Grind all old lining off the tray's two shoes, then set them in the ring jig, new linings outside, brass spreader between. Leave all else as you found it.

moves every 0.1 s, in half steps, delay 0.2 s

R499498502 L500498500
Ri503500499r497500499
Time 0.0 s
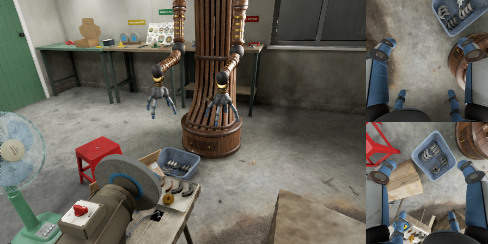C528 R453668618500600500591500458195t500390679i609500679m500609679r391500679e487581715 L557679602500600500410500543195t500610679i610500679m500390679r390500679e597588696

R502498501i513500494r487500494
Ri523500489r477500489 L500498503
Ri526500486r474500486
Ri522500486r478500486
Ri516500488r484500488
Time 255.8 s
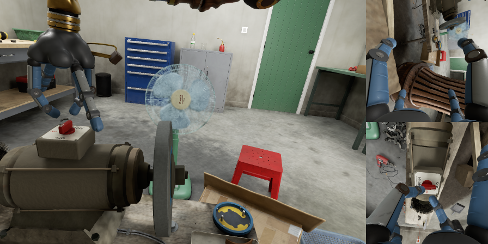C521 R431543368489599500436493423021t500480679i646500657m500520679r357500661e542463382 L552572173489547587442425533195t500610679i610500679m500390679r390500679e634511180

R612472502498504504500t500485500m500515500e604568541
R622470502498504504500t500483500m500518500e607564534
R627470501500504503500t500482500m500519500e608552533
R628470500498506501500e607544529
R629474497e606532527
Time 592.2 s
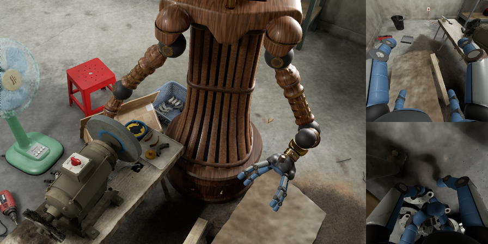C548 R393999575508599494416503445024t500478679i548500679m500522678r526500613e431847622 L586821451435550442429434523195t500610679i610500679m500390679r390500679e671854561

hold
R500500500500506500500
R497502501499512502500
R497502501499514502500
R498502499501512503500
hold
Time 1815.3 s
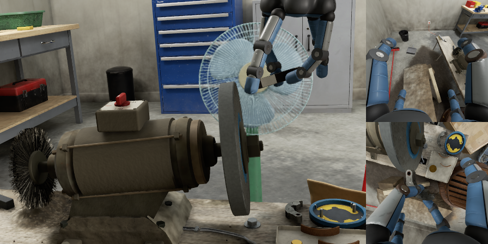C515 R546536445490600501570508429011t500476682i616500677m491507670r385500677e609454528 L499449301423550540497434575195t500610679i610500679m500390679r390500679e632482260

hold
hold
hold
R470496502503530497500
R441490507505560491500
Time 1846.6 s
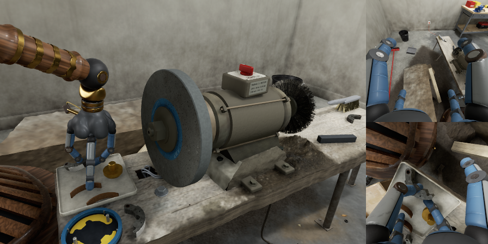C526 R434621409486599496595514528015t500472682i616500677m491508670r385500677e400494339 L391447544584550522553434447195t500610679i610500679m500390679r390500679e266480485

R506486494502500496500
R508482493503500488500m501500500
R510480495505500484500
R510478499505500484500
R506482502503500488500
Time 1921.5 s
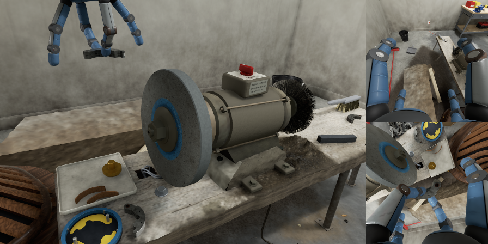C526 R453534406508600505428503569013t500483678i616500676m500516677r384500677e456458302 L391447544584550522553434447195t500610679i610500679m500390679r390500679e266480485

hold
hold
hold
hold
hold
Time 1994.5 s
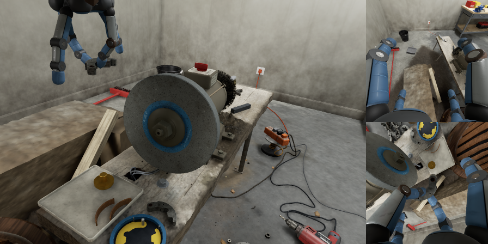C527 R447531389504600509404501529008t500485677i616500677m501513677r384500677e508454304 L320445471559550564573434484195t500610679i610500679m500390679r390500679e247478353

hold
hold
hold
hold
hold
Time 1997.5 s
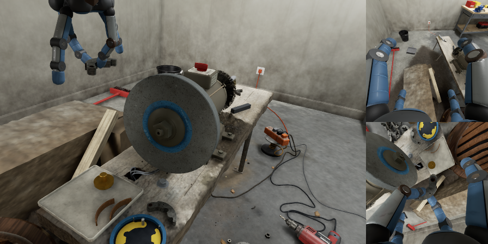C527 R447531389504600509404501529008t500485677i616500677m500513677r384500677e508454304 L320445471559550564573434484195t500610679i610500679m500390679r390500679e247478353

hold
hold
hold
hold
hold
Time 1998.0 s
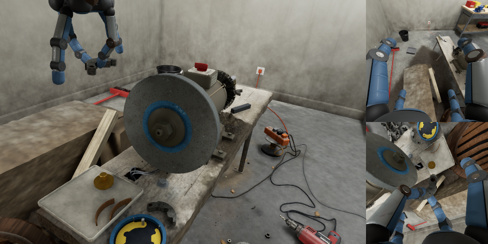C527 R447531389504600509404501529008t500485677i616500677m500513677r384500677e508454304 L320445471559550564573434484195t500610679i610500679m500390679r390500679e247478353

hold
hold
hold
hold
hold
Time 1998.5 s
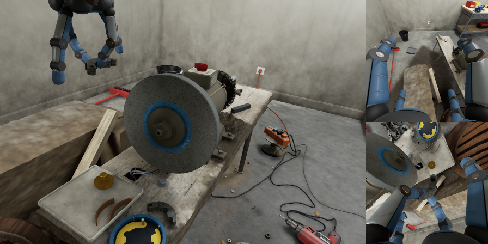C527 R447531389504600509404501529008t500485677i616500677m500513677r384500677e508454304 L320445471559550564573434484195t500610679i610500679m500390679r390500679e247478353

hold
hold
R484548487497510501500
R470594472495522504500
R465610465495528504500
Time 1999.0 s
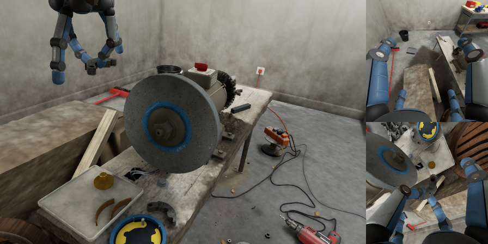C527 R446535388504600508405501532008t500486677i616500677m500513677r384500677e506455303 L320445471559550564573434484195t500610679i610500679m500390679r390500679e247478353

R465608465494528503500e458532468
R464608466494528503500e459530475
R467608468494526503500e456530476
R474602472493524501500e458530481
R482596479495524497500e458528489
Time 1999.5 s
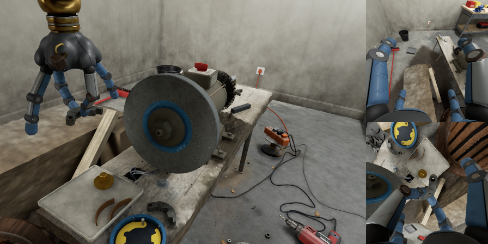C527 R437565378501600502416500555008t500486677i616500677m500513677r384500677e492467297 L320445471559550564573434484195t500610679i610500679m500390679r390500679e247478353

R488588484496522495500e459528496
R492584489495522493500e461528501
R495584493496522491500e459528505
R497584494496520491500e458526507
R498584492496520491500e458526509
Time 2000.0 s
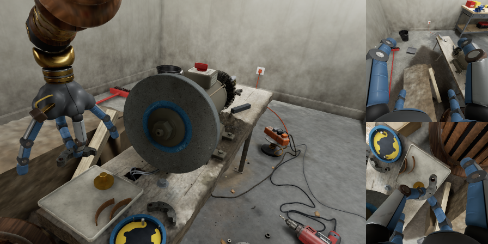C527 R434590374506600496431507572008t500486677i616500677m500513677r384500677e479476298 L320445471558550564573434484195t500610679i610500679m500390679r390500679e247478353

R496582491499520490500
R498578492499518490500
R498570495498514492500
R496552498498510495500
R497536501
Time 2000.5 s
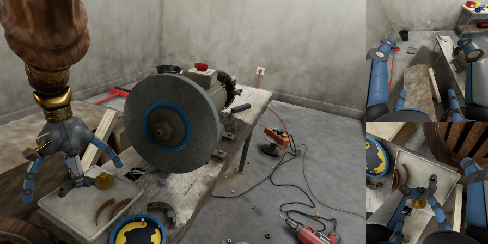C527 R434612371513599492445514582008t500486677i616500677m500513677r384500677e466484303 L320445471558550564573434484195t500610679i610500679m500390679r390500679e247478354

R497530501
R500528500
R499522502
R499516502
hold
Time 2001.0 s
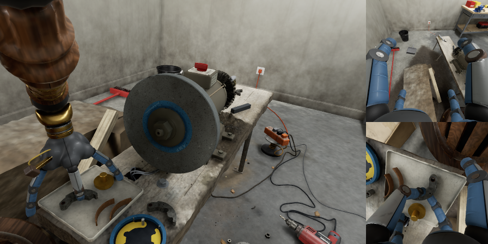C527 R434620371514599492446515583008t500486677i616500677m500513677r384500677e461487306 L320445471559550564573434484195t500610679i610500679m500390679r390500679e247478354

hold
hold
hold
R499502502t501508495m499488493
Rt500499500m500499500
Rm500501500
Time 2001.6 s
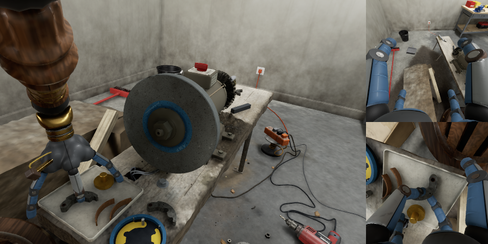C527 R434621371514599492446515583008t500485677i616500677m500513677r384500677e461487306 L320445471559550564573434484195t500610679i610500679m500390679r390500679e247478353

Rt500499499m500502500
Rt500499499m500503500
Rt500498499m500504500
Rt500497500m500506501
Rm500506501
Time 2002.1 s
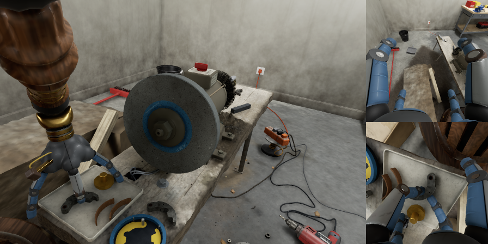C527 R434621371514599492446515583014t500481678i616500677m500515676r384500677e461487306 L320445471559550564573434484195t500610679i610500679m500390679r390500679e247478353

Rm500505501
Rt500500499m500504501
Rm500504502
hold
hold
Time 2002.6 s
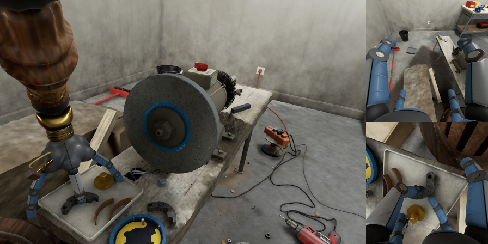C527 R434621371514599492446514583020t500479678i616500677m500519676r384500677e461487306 L320445471559550564573434484195t500610679i610500679m500390679r390500679e247478353

hold
Rt500501500
Rt500502500
hold
Rt500502499m499502502
hold
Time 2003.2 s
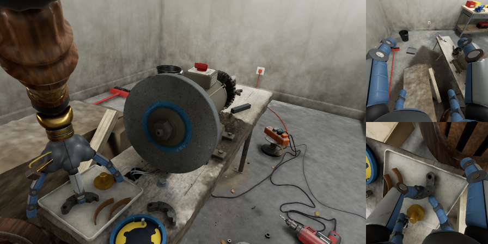C527 R434621371514599492446514583020t500479678i616500677m500519676r384500677e461487306 L320445471559550564573434484195t500610679i610500679m500390679r390500679e247478353

hold
hold
hold
R502502501505500507500t500499500i509500496m500505503r491500496
R503504499509502516500t500497501i519500490m500507504r483500491e535482478
R504504497510502519500t500496501i520500488m500509504r483500490
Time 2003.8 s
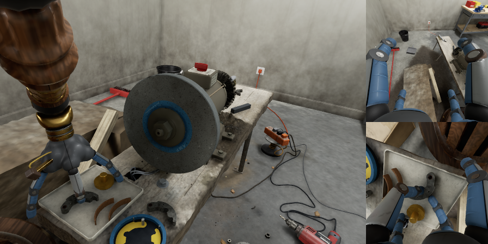C527 R434621371512599494446512583019t500480677i617500676m500519677r383500676e462486305 L320445471559550564573434484195t500610679i610500679m500390679r390500679e247478353

R503502499509502516500t500496501i517500488m501510504r484500489
R499502502506502510500i513500490m501510504r485500489
Rt500498501i509500493m501509504r489500492
Ri506500495r492500494
hold
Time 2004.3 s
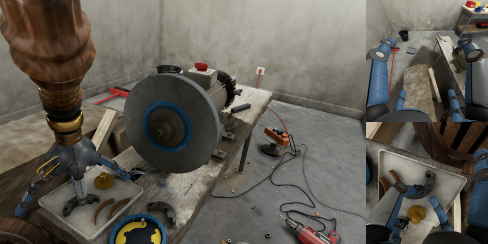C527 R434621371500600500447500585030t500475679i643500660m500524679r358500661e467483301 L320445471559550564573434484195t500610679i610500679m500390679r390500679e247478353

R499504502501500503500m500507502
R500504500505496507500m500506502
R499502497507494513500t500501500
R500502496509492516500m500503501
R499502497511490517500m500498499
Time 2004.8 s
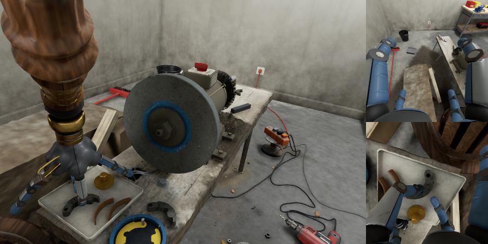C527 R434621371497600502445496584034t500475679i645500658m500529681r354500658e470482299 L320445471559550564573434484195t500610679i610500679m500390679r390500679e247478353

R499502497511490517500m500495498
R498500499512492516500m500494498
R500502500508496511500
Rt500498501
hold
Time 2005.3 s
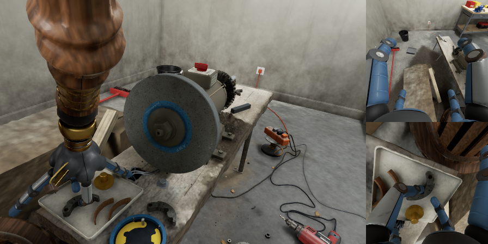C527 R434620370483598510441481578029t500477678i645500658m500526680r354500658e477477298 L320445471559550564573434484195t500610679i610500679m500390679r390500679e247478353

hold
R493504501495490488500
R491506500489482478500t500498501
R491506500488478475500
R492504498491476479500t500497501
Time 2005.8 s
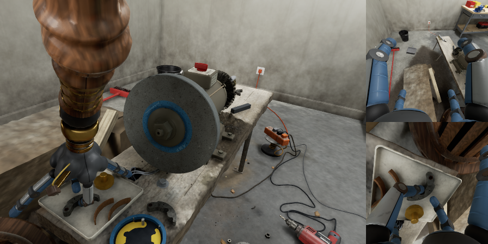C527 R434620369487599508436486576028t500476679i645500658m500524679r354500658e476479300 L320445471559550564573434484195t500610679i610500679m500390679r390500679e247478353

R493502496494472485500
R494502499498466492500t500500501
R495504497499464497500t500502500
R496504495498466499500t500502499
R495502497500466500500e529488527
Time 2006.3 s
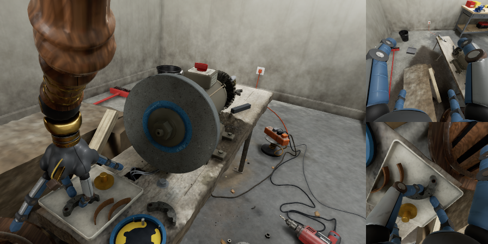C527 R433621368500600501417499556030t500474680i645500658m500524679r354500658e476480306 L320445471559550564573434484195t500610679i610500679m500390679r390500679e247478353

R496502498500466500500
R497502496500466500500
R497504496500464500500
R496502498500464500500
R496502498500468500500
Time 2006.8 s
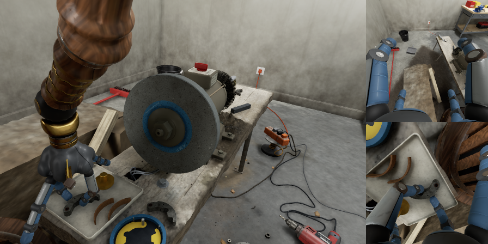C527 R432621367500600501403500526029t500476679i645500658m500524679r354500658e482478314 L320445471559550564573434484195t500610679i610500679m500390679r390500679e247478353

R496502498499480502500
hold
R499502502498500499500
hold
hold
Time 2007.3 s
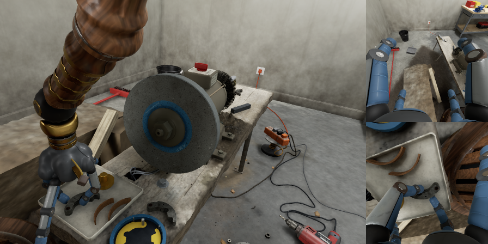C527 R432621366499600500400499507028t500476679i645500658m500524679r354500658e485477318 L320445471559550564573434484195t500610679i610500679m500390679r390500679e247478353

R498502504500492500500
R497502505501484498500
R498502504501488498500
R499502502
hold
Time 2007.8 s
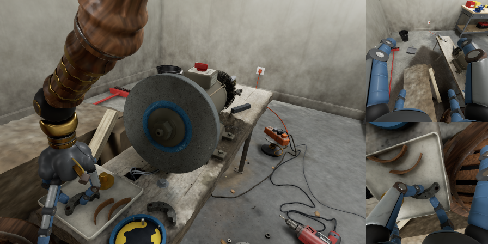C527 R432621367500600500400500500028t500476679i645500658m500524679r354500658e485476320 L320445471559550564573434484195t500610679i610500679m500390679r390500679e247478353

Rm500501500
Rt500502500m500497500
Rt500505500m500495500
hold
Rt500499500m500494500
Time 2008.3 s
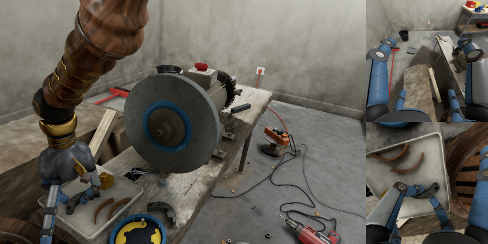C527 R432621367500600500400500499027t500476679i645500658m500523679r354500658e485476320 L320445471559550564573434484195t500610679i610500679m500390679r390500679e247478353

Rt500503499m500496498
Rt500510495i496500504m500487493r503500502
Rt500517491i493500506m500480487r507500506
Rt500517490i492500506m500477485r508500507
Rt500517491i492500506m500477486r508500506
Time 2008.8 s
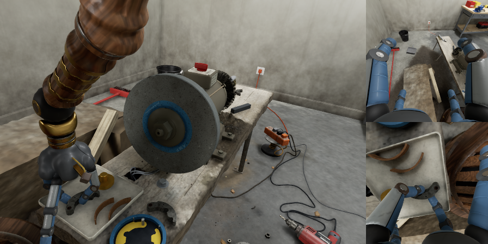C527 R432621367500600500400500499018t500480678i643500660m500518678r357500660e485476320 L320445471559550564573434484195t500610679i610500679m500390679r390500679e247478353

Rt500516491i492500506m499478486r508500506
Ri492500505m498478487r508500506
Ri492500505r508500505
Ri492500505r508500505
Ri492500505r504500503
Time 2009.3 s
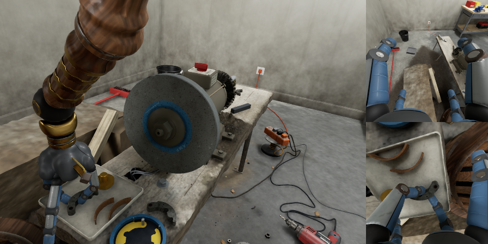C527 R432621367500600500400500499016t500481678i631500669m502517678r367500668e485476320 L320445471559550564573434484195t500610679i610500679m500390679r390500679e247478353

Ri491500505m497478486r505500503
Ri491500504
Ri493500503r501500500
Ri495500502r501500500
Rr502500501
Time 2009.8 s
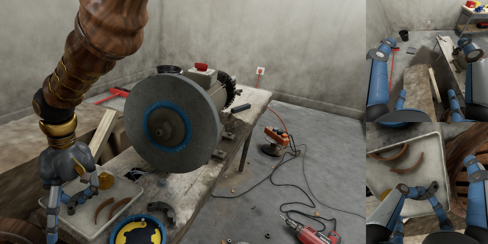C527 R432621367500600500400500499016t500481678i619500675m501517678r377500674e485476320 L320445471559550564573434484195t500610679i610500679m500390679r390500679e247478353

hold
Rr504500502
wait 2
R499494502
R499484502m497478487r502500501
R499468502
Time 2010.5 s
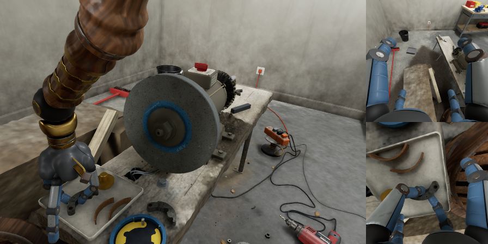C527 R432620367500600500400500499016t500481678i616500677m501517678r381500676e485476320 L320445471559550564573434484195t500610679i610500679m500390679r390500679e247478353

R499456502
R500442504e539472492
R500428509
R499408518500504500500
R498392524499506502500
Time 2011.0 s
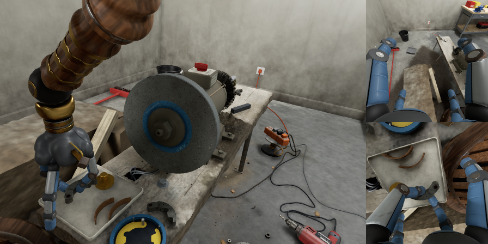C527 R432606368500600501400500499016t500481678i616500677m501517678r382500677e493471317 L320445471559550564573434484195t500610679i610500679m500390679r390500679e247478353

R498386529497506501500e542460489
R498384529498506499500e540462494
R505384532501506498500e537462491
R513386534503506499500e536460488
R524390536503508499500e537456486
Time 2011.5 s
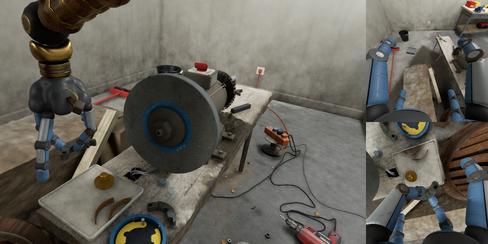C527 R432575375500600501400500505016t500481678i616500677m501517678r382500677e503461315 L320445471559550564573434484195t500610679i610500679m500390679r390500679e247478353

R534394537504506497500e538454484
R541394538506506497500e528460470
R540394540507506495500e494490431
R538394539507506495500e476506423
R537402536506506497500e469514431
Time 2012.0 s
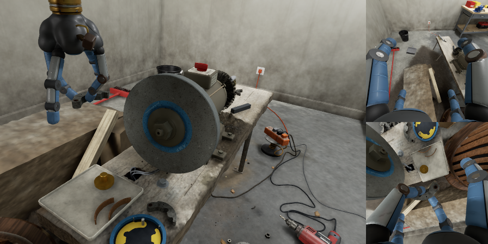C527 R442545384502600506401501511016t500481678i616500677m501517678r382500677e508454308 L320445471559550564573434484195t500610679i610500679m500390679r390500679e247478353

R523442524t501516491m496478487e477512454
R508482511
R500502504501500498500
hold
hold
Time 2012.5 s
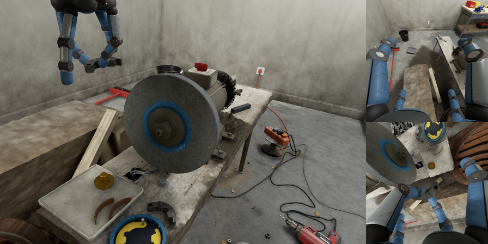C527 R447531389503600509401502514016t500481678i616500677m499517678r382500677e503457300 L320445471559550564573434484195t500610679i610500679m500390679r390500679e247478353

R494520528494526503500
R490540556487552507500t501516490m500478487
R489550567483562507500
R492550564482560504500
R508550548487546502500
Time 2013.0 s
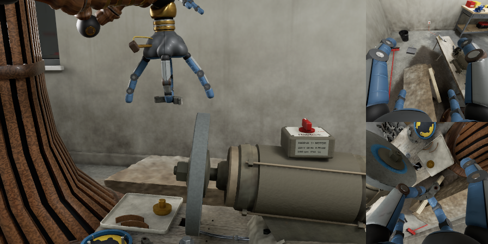C513 R490535489500600499512501599016t500481678i616500677m499517678r382500677e418468418 L520442632579550465508434425195t500610679i610500679m500390679r390500679e385475664

R537550484498530507500
R527546464497516503500
R517540457e489486480
R510530464e488482473
R508520476
